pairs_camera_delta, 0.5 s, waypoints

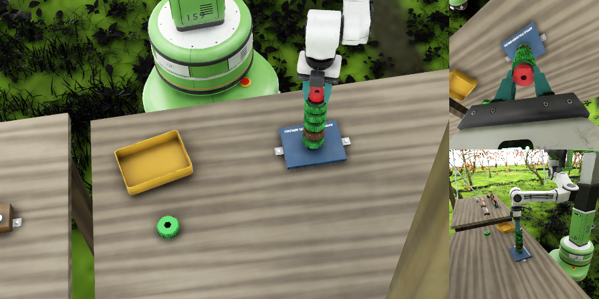R 222 -135 1630, 6 56 83, 98 14 -16, 38. Base. Camera 1522, -6 -56 -83

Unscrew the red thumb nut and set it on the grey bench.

position x=+1 y=-3 z=+2 rotation rx=-3.6 ry=-35.6 rz=-53.4 grip=-8 | base forward=+0 left=+0 turn_left=+0.0
